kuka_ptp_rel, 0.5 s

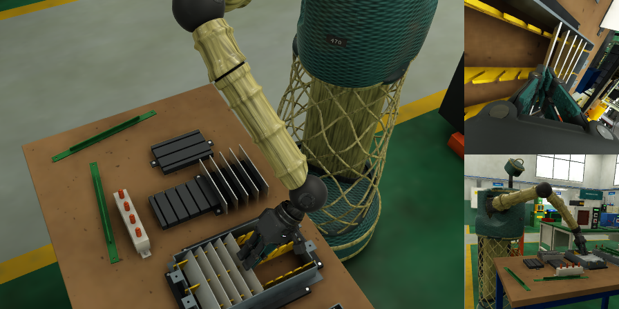R joints 109 3 47 93 72 71 40, 830 38 62, 52 -38 -76, 62 -45 65, 2. Torso joints 701. Base. Camera 1397 290 1166, -58 -30 -76, -46 89 0

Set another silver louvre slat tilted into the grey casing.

PTP_REL {A1 -0.31, A2 0.01, A3 -0.22, A4 -0.38, A5 -0.19, A6 -0.27, A7 -0.11}
GRIP(0.0)
